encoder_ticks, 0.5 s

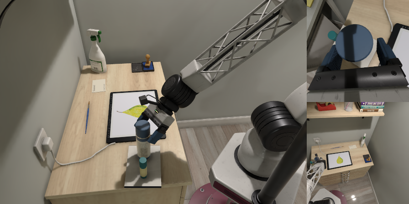R joints -38 -35 50 122 89 26 -115, 377 378 142, 21 72 -66, 96 -28 0, 78. Camera 29 765 712, 49 -60 -64, -78 -63 0
1621,1648,2619,3439,3064,2345,736,78

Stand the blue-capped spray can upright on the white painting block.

1668,1661,2424,3537,2887,2390,900,94
